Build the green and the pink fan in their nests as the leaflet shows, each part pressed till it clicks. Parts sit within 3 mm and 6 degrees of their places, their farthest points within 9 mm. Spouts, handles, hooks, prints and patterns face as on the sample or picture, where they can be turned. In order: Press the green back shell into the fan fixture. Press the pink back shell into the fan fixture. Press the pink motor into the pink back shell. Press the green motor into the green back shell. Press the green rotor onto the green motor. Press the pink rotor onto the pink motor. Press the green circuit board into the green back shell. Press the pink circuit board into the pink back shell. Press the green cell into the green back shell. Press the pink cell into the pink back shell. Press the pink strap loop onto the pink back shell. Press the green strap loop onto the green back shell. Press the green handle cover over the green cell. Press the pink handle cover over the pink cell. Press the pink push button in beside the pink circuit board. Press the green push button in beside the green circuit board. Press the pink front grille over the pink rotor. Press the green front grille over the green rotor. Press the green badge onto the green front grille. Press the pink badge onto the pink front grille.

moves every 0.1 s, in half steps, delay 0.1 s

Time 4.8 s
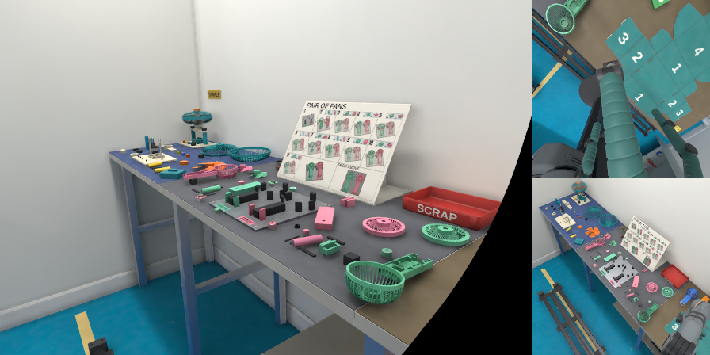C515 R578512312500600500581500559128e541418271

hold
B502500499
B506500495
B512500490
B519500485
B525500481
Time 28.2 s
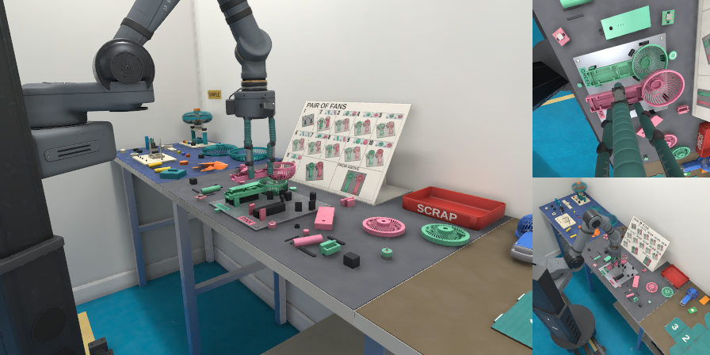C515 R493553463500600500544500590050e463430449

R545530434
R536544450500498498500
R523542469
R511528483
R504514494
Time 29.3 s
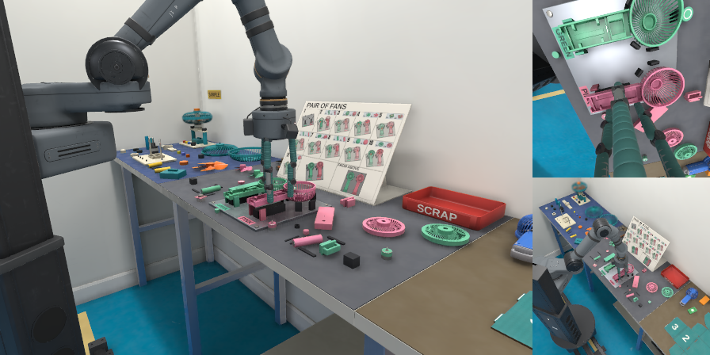C515 R503563449500600500542499591054e476438440

R502512500
R502510502
R500510500
R500508500
R500510500
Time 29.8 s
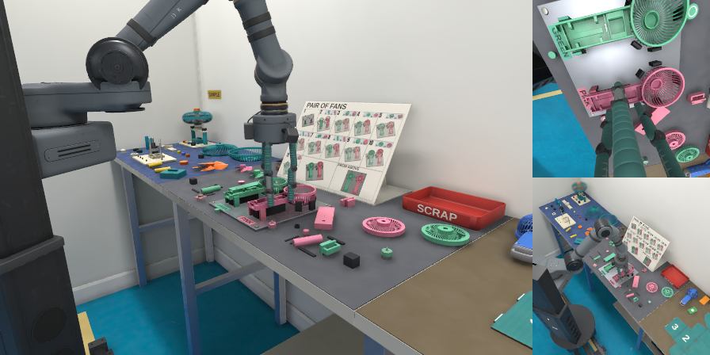C515 R503566449500600500542500591054e477440441

R500512500
R500516500
R500522500
R500524500
R500526500
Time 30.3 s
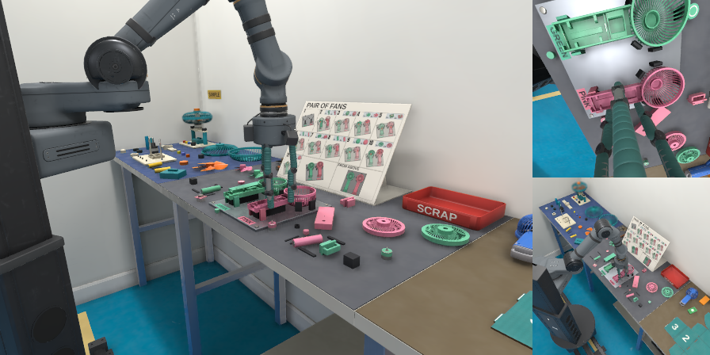C515 R503567449501600501542499591054e478441441

hold
R500524500
R500516500
R500510500
R500504500
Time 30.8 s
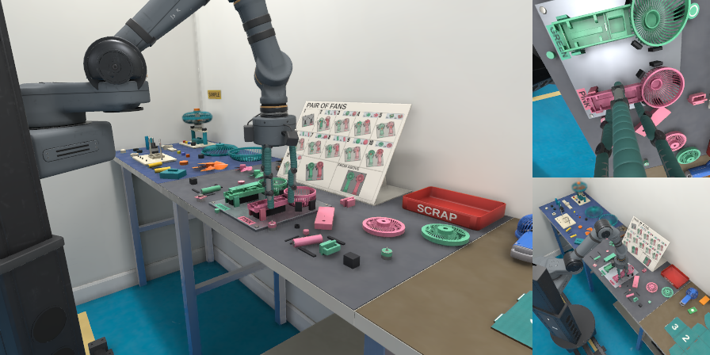C515 R503567449501600501542499591054e478441440

R500500500
R500498500
hold
hold
R500498500498500500510
hold
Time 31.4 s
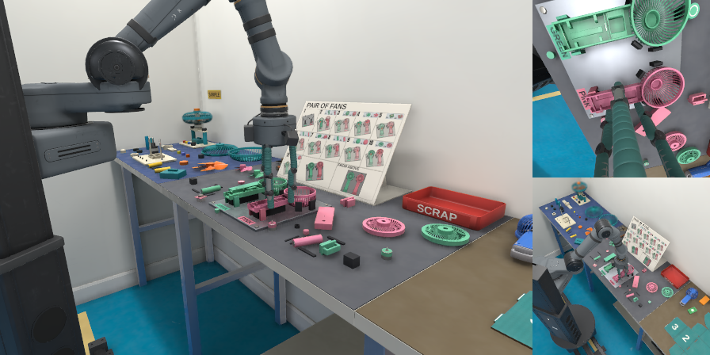C515 R503567449500600501542499591054e478441440

hold
hold
hold
hold
R500498500
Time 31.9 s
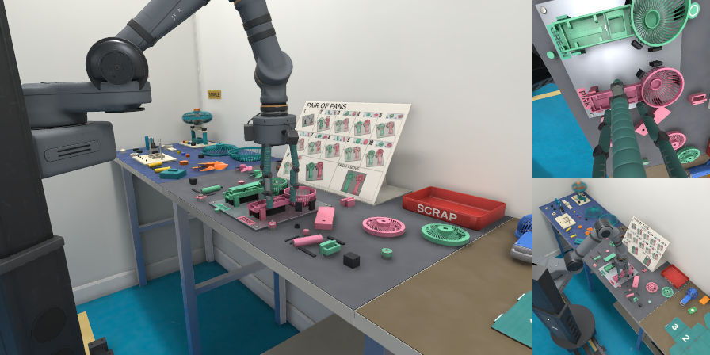C515 R503566449500600500542500591065e478440441

R500492500
R500482498500502500500
R498474490500506500500
R495474474500516500500
R492482452500530500500
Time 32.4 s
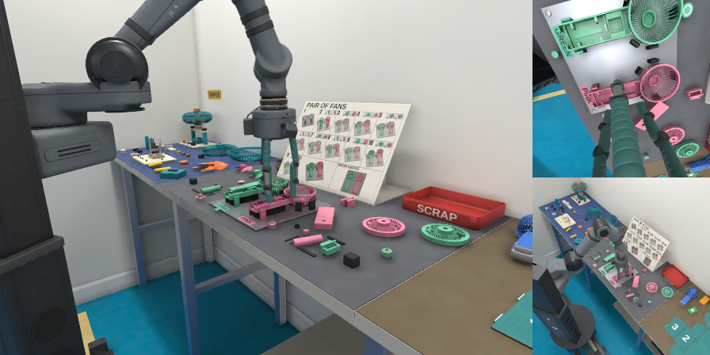C515 R503562448501600500545500589065e476438440

R489494434500542502469
R489504424500548502500
R491516434500542500500
R492530454500530500500
R495534476500516500500
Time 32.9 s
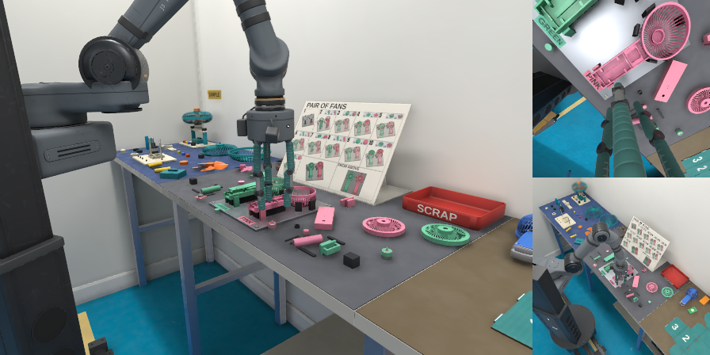C515 R500563431500600500574500567047e475436428

R498528492
R500518498
R500508500
hold
hold
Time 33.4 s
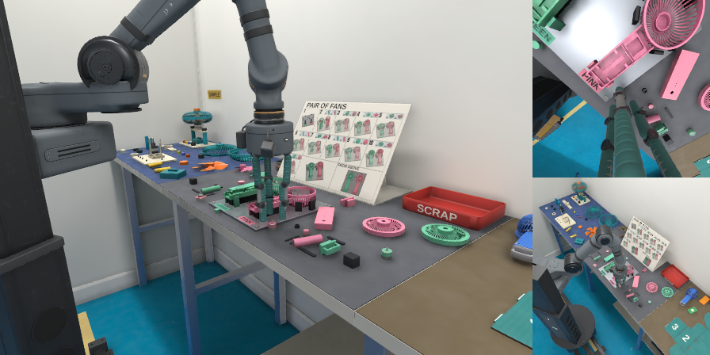C515 R500568429500600500577500564034e479440426

R500508500
R500514500498502500500
R500516500
R500516502500500500500
R500514500
R500510498
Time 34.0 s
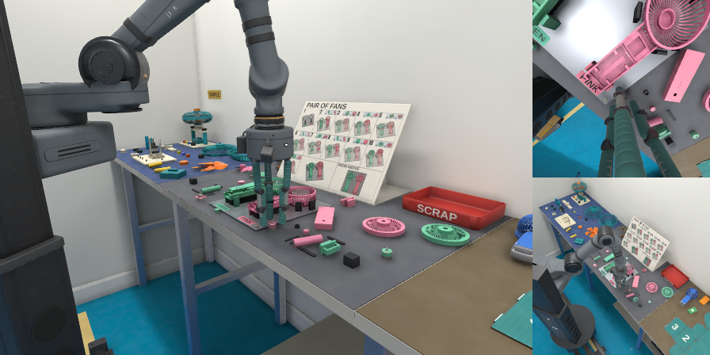C515 R500571429500600499578500563034e482442427

hold
R500502500
hold
R500500500500500500474
hold
hold
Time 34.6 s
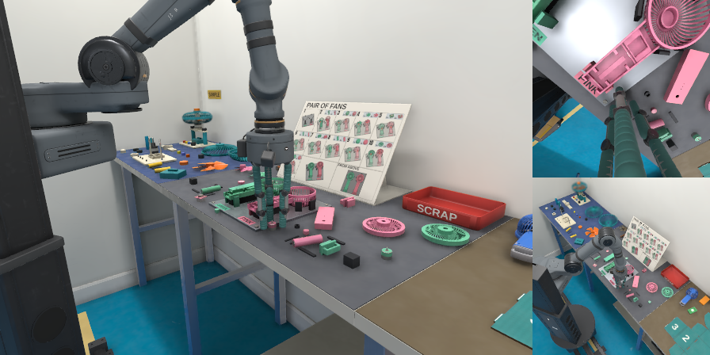C515 R500573429500600500578500563033e482443427

hold
hold
hold
hold
hold
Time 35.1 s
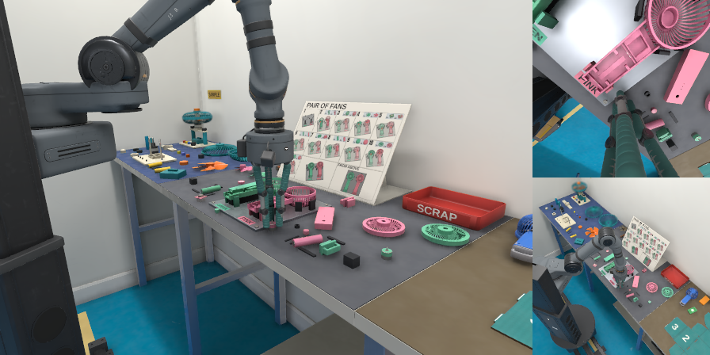C515 R500573429500600500578500563017e482443427

hold
hold
R500486500
R502468502
R507446512
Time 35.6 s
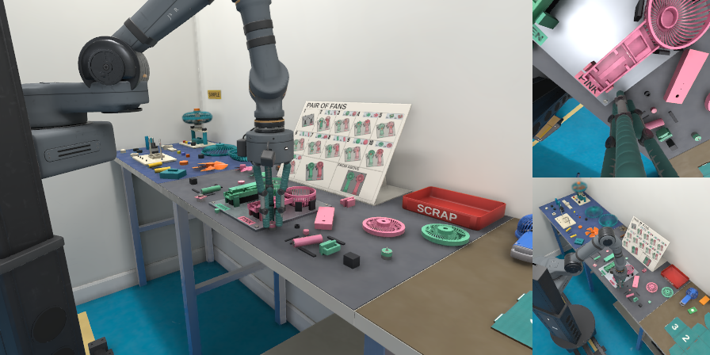C515 R500572429500600500578500563017e482442427

R513432523
R522440539
R528460553500502500500
R535482564500504500500
R539496572
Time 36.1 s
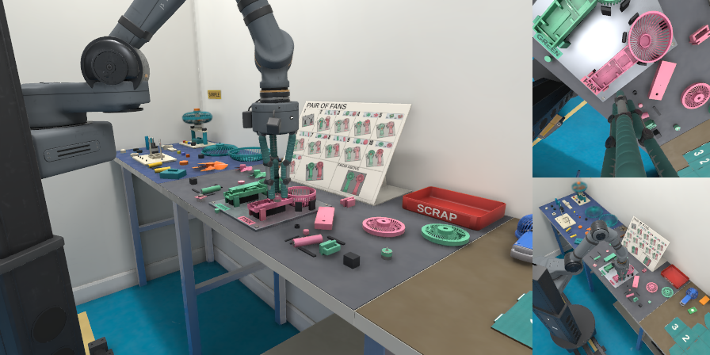C515 R504557437500600500578500563017e473434431

R541502574500502500500
R541502572
R537506566502502498500
R533512559502504498500
R524528543
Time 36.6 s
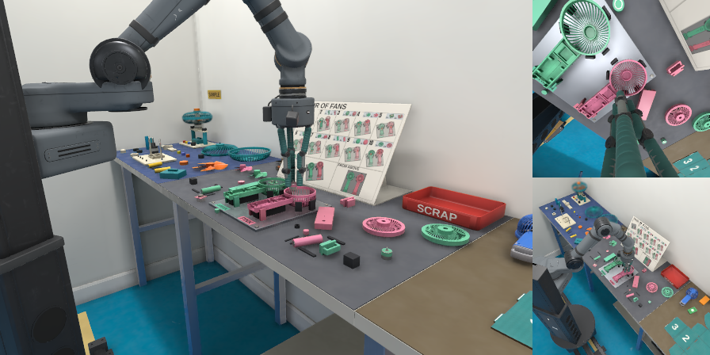C515 R515557456500600499579501561017e478440444

R515542529
R509540514
R504528506
R500514500
R498506500
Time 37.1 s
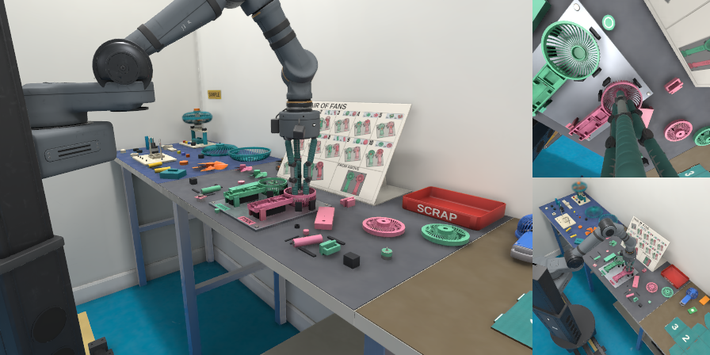C515 R519566463500600500580500560017e483448450

hold
R500500500
hold
hold
R500504500
R500508500498500502500
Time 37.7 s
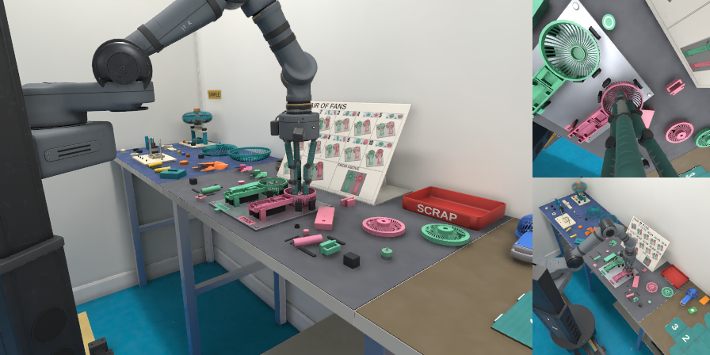C515 R519567463500600500580500560017e483448450

R500510500
R502510500
R502510500
R500508500
R500508500
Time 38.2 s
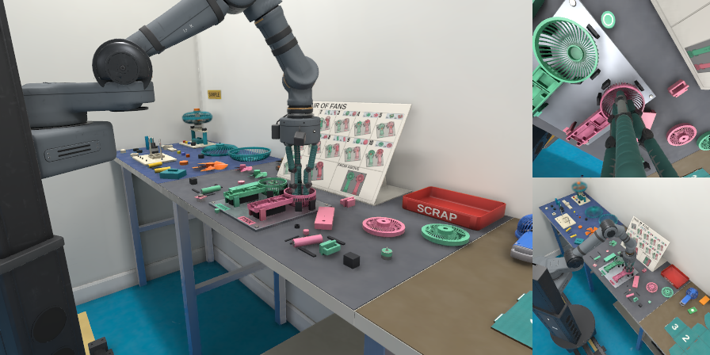C515 R519569463499600499580501560017e484450451

R500510500
R500514500
R500518500500500500500
R500522500
hold
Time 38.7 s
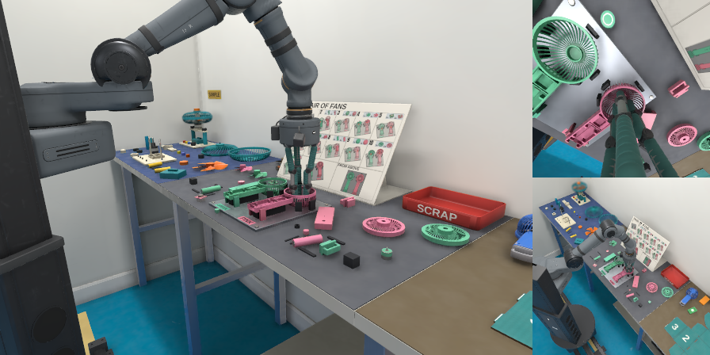C515 R519570463500600499580500560017e485451451

R500522500
R500520500
R500514500
R500508500
R500502500
R500498500
hold
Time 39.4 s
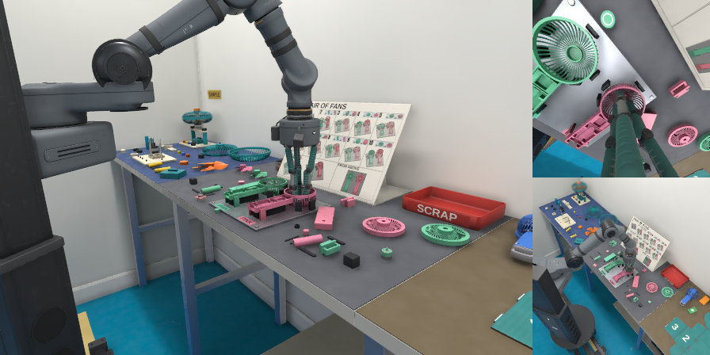C515 R519570463500600499580500560017e485451451

hold
R500498500500500500510
R500498500500500500508
hold
hold
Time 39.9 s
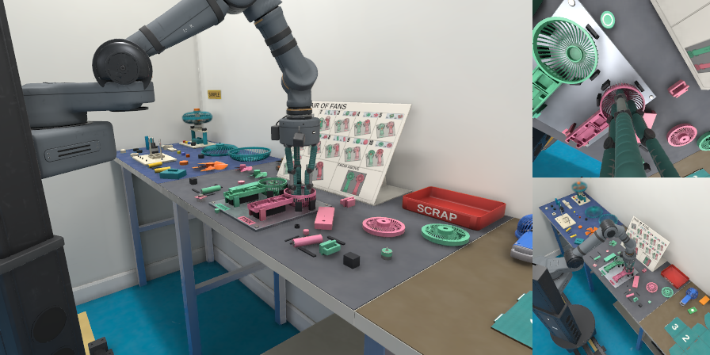C515 R519570463500600500580500560025e484450451

R500494500
R500484500
R500468500500500500508
R500454498
R504454492
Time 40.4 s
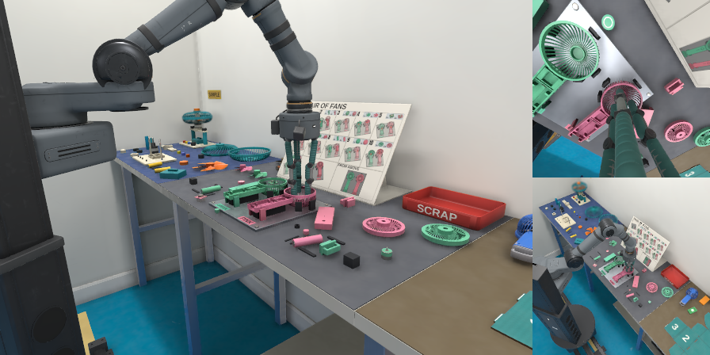C515 R519565463500600500580500560028e483448450

R509470480500502500500
R518486461500506500500
R529496441500508502500
R539498422500510502500
R542500410500510500500
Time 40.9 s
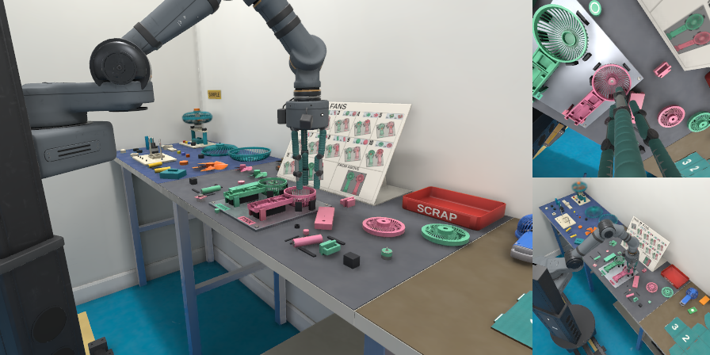C515 R524559453500600500583501556033e482445444

R544502406500512498500
R544504404500512500500
R546506404500512500500
R546510404500512498500
R544516404500512498500
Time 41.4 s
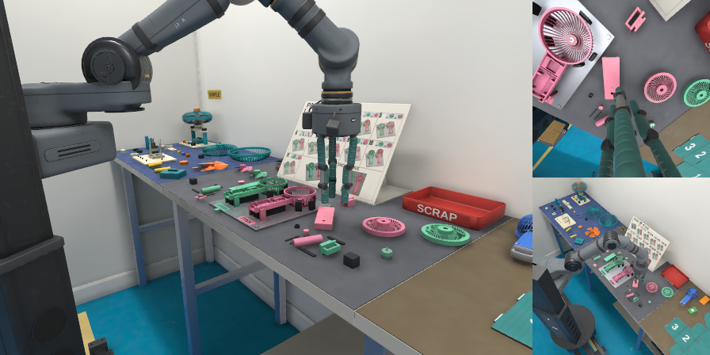C515 R536560427499600500588501547033e488450427

R544520406500512500500
R546522406498512500500
R546524408498512498500
R540522418500510498500
R533518432500508498500
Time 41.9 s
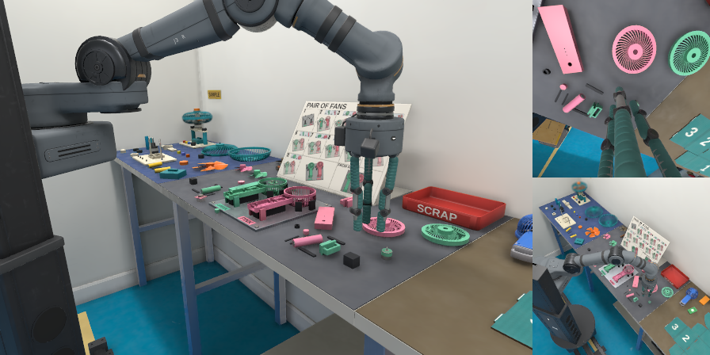C515 R548565402499600500593501537033e495465411

R524514453500506498500
R515510475
R507506488498502498500
hold
R502502500
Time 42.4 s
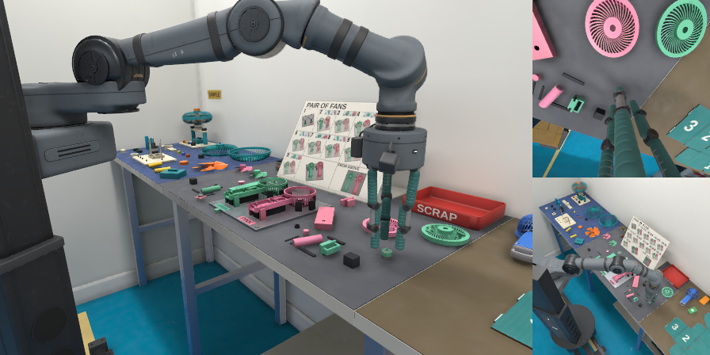C515 R552568393500600500594501533033e497477404

hold
hold
hold
R502506500
R502512500
R502516500
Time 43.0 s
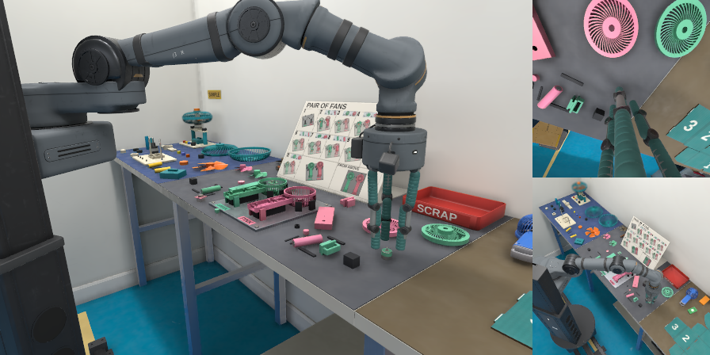C515 R552569393500600500594500533033e497478404

R502514500500500498500
R500512502
R500508500
hold
hold
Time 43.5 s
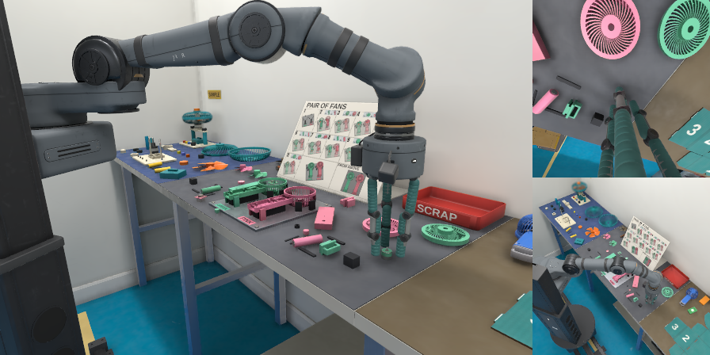C515 R552572393500600500594500533033e498480404

R500500500500500500474
hold
hold
hold
hold
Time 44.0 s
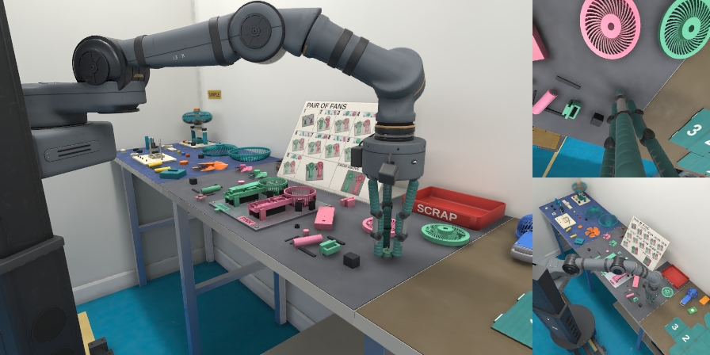C515 R552572393500600500594500533018e498480404

hold
hold
hold
hold
hold
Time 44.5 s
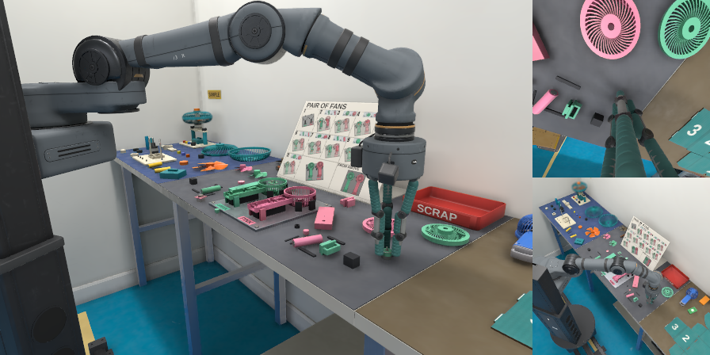C515 R553572393500600500594500533017e498480404

R498486504
R493468512
R485446529
R474430545
R465440566
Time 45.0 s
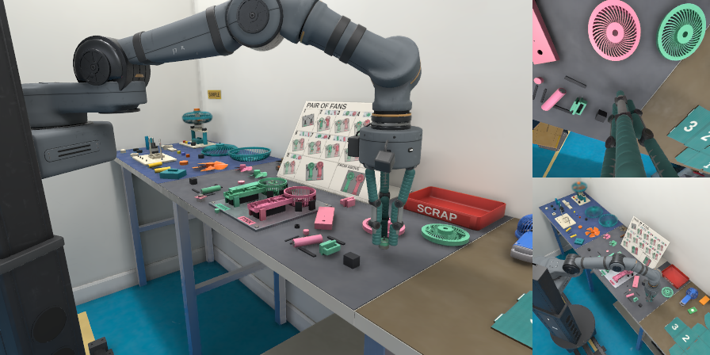C515 R551566396501600500594499533017e496471406

R456460582
R452482590
R450494592
R448500592
R450500592
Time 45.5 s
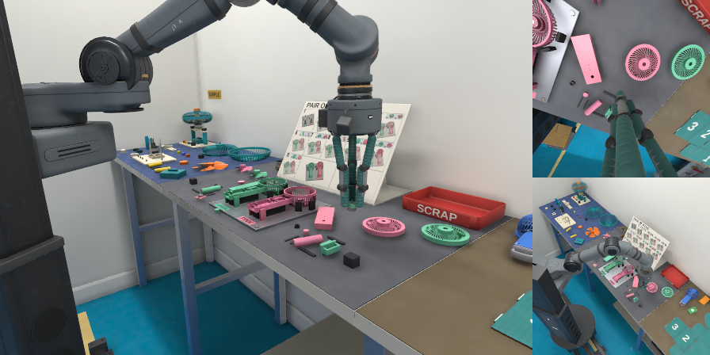C515 R540557417501600499594499533017e489452420

R450500592
R450500592
R450500592e476478551
R450498592e476482551
R450498590e475484557
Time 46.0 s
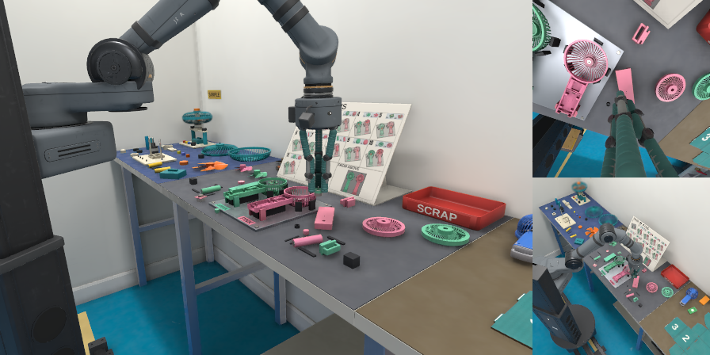C515 R526557442501600499594500533017e483444436

R452500590
R450500592
R450500592
R452500590
R452502588
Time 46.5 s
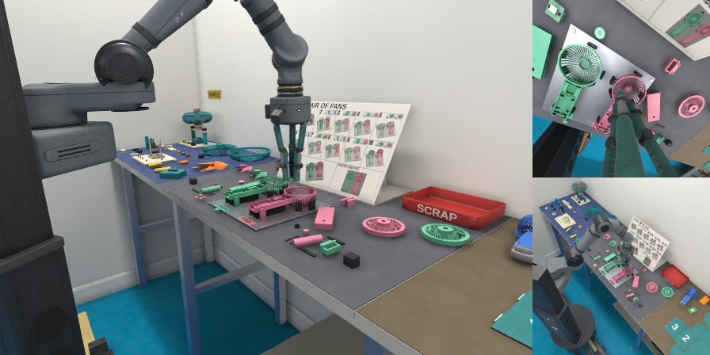C515 R512556467501600499594500533017e475440452

R457506578
R465512566
R476530545
R485542525
R494538510
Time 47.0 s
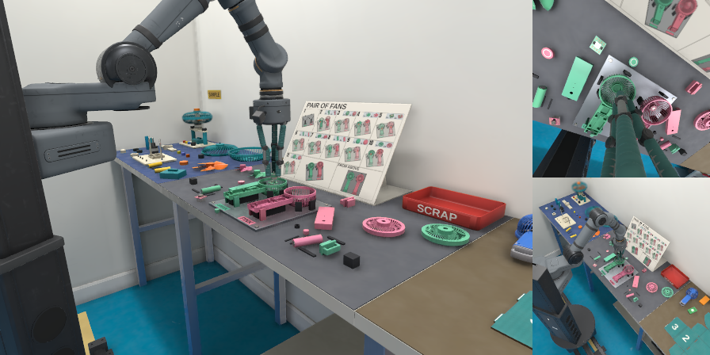C515 R502560486500600499594500533017e471441467

R498528504
R500516500
hold
hold
hold
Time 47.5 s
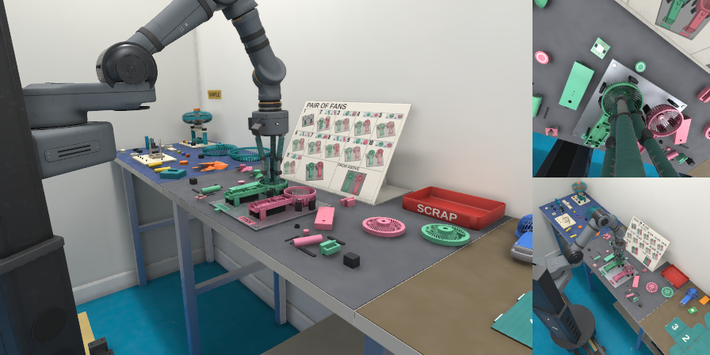C515 R501566487500600500594500533017e473445469

R500500500
R500502500
R500504500
R500508500
R500510500
R502510500
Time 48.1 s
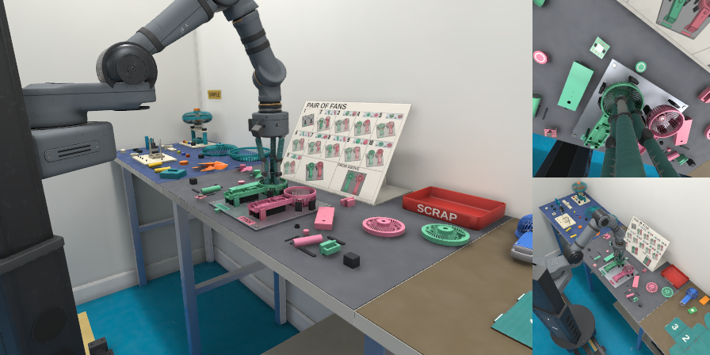C515 R501568487500600500594500533017e473445469

R502510500
R500508500
R500508500
R500510500
R500514500
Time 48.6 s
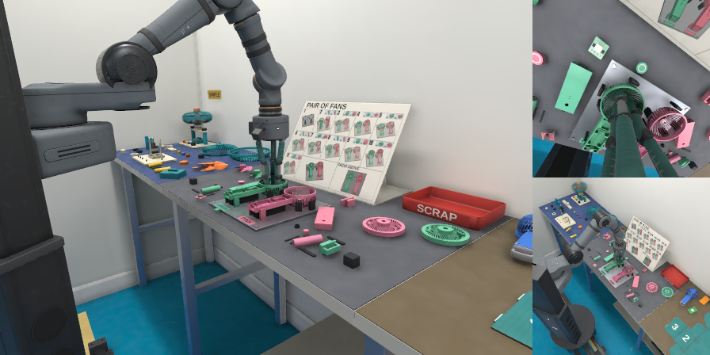C515 R501570487500600500594500533017e474447470

R500520500
R500522500
R500524500
hold
hold
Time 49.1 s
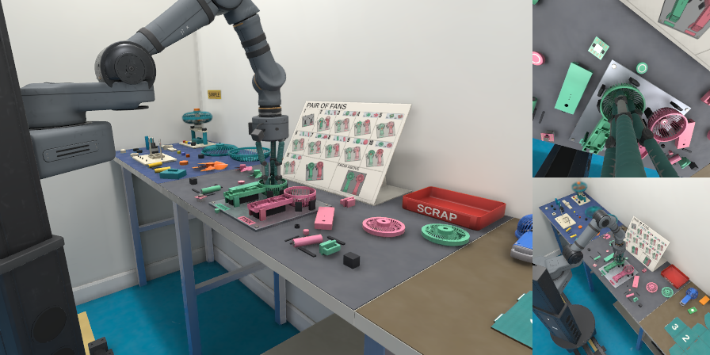C515 R501570487501600500595499533017e475447470

R500516500
R500508500
R500504500
R500500500
R500498500
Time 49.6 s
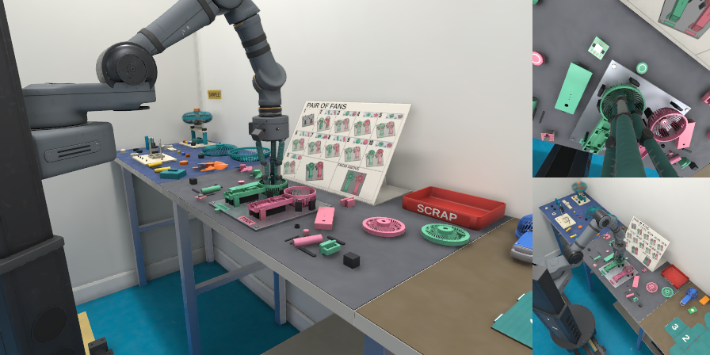C515 R501570487500600500595500533017e474447470

hold
hold
R500498500500500502510
R500498500500500502508
hold
hold
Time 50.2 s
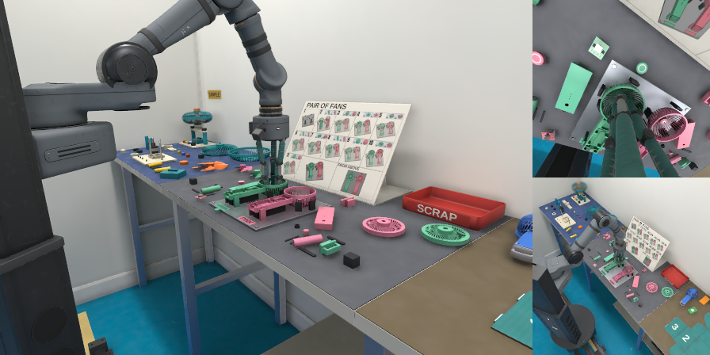C515 R501570487500600500594500533024e475447470

R500494500
R500484500
R500468502
R498454504
R497454514
